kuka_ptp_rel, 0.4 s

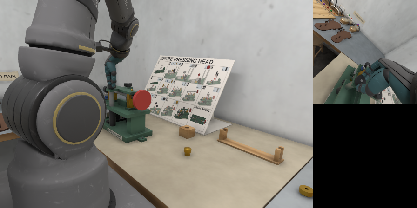R joints -12 10 34 107 25 36 -51, 336 362 994, 0 0 -100, 20 98 0, 20, tips 10 22 104, 14 56 106, 3 54 105. Torso joints 511. Base. Camera -16 -294 1117, 63 73 -25, 76 -64 3

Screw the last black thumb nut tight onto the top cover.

PTP_REL {A1 -0.08, A2 -0.04, A3 -0.05, A4 -0.15, A5 -0.10, A6 0.16, A7 0.17}
GRIP(8.0)
SET_thumb({thumb_x -10.8, thumb_y -32.8, thumb_z 13.3})
SET_index({index_x -2.2, index_y 25.8, index_z 10.0})
SET_middle({middle_x -0.5, middle_y 10.5, middle_z 3.9})
